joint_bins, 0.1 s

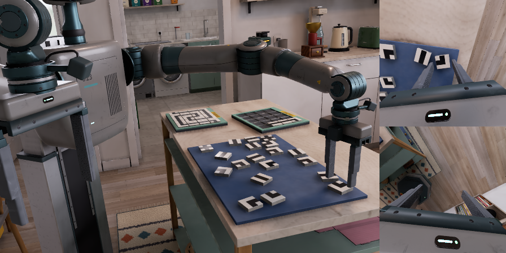R joints -7 114 17 123 -65 85 -143, 397 -452 259, 0 0 -100, 0 -100 0, 128. L joints 92 16 -106 51 -79 79 90, 774 169 48, 0 0 -100, 83 -56 0, 60. Torso joints 657. Base. Camera 817 -776 509, -45 84 -31, 89 45 -7

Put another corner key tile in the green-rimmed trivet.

128 128 128 128 128 128 128 255 128 127 128 127 128 128 128 119 128 128 128 128
